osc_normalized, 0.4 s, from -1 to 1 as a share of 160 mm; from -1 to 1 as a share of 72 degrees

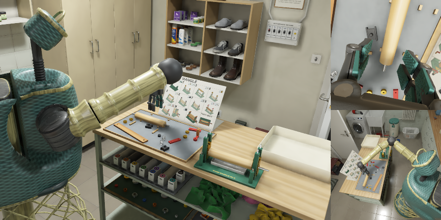R 720 196 143, 0 -2 -100, 93 38 -1, 60. Base. Camera -106 -1324 908, 46 78 -41, 87 -49 4

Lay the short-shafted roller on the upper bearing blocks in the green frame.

[-0.070, 0.277, -0.131, 0.003, 0.002, 0.057, -0.07, 0.000, 0.000, 0.000]
